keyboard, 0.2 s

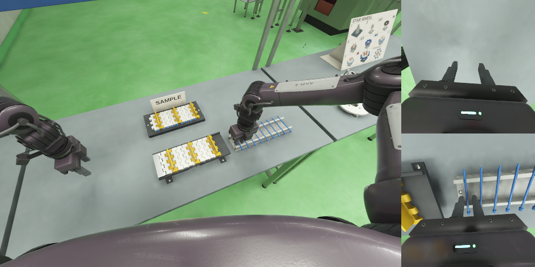R 179 631 386, 0 100 0, 93 0 37, 19. L -423 554 232, 0 100 0, -40 0 92, 50. Base. Camera 665, 0 83 56, 100 0 0

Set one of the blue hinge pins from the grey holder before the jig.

R> f1
